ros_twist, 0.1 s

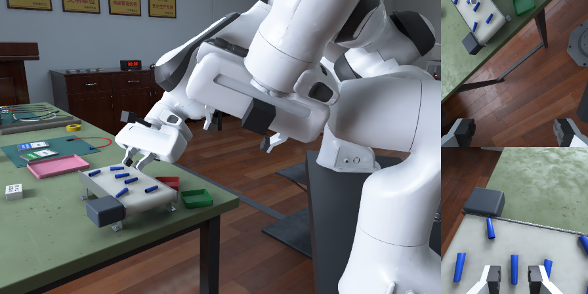R 602 197 109, 33 70 -63, 90 -43 0, 27. L 317 420 263, 42 -28 -86, -90 -26 -35, 80. Camera 246 930 402, 18 -94 -30, -98 -20 2

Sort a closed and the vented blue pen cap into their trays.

right_twist: {linear: {x: -0.004, y: -0.001, z: -0.019}, angular: {x: 0.00, y: 0.00, z: 0.00}}
right_gripper: {position: 0.027}
left_twist: {linear: {x: 0.000, y: 0.000, z: 0.000}, angular: {x: 0.00, y: 0.00, z: 0.00}}
left_gripper: {position: 0.080}
